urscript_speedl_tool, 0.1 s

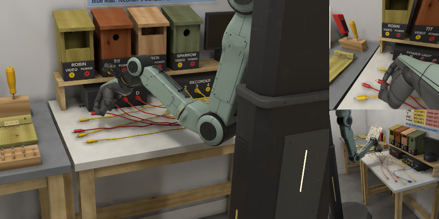R -237 573 1414, -45 85 -26, -34 11 93, 0, tips 22 42 129, 25 67 131, 8 54 76, -14 52 68. Base. Camera 630, 1 36 93, 100 -1 0

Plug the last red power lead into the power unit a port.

speedl(in_tool([0.000, 0.000, 0.000, 0.00, 0.00, 0.00]), a=5)
rq_move(254)
set_thumb([0.000, 0.000, 0.000])
set_index([0.000, 0.000, 0.000])
set_middle([0.000, 0.000, 0.000])
set_ring([0.000, 0.000, 0.000])
set_base([0.016, 0.000, 0.00])
